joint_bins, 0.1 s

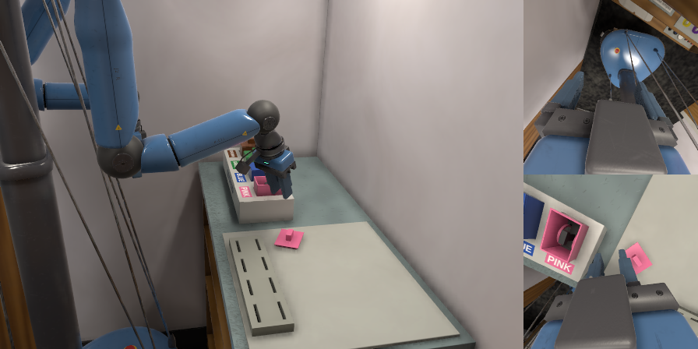R joints 6 -7 114 10 -89 -26, 456 -218 119, 32 13 -94, 37 -93 -1, 30. L joints -4 -45 130 0 -85 4, 164 209 64, 0 0 -100, 0 -100 0, 94. Torso joints 830. Base. Camera -62 -1143 617, 41 82 -40, 90 -44 2

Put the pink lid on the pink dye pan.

144 132 116 137 126 89 81 127 128 128 128 128 129 255 128 128 128 128
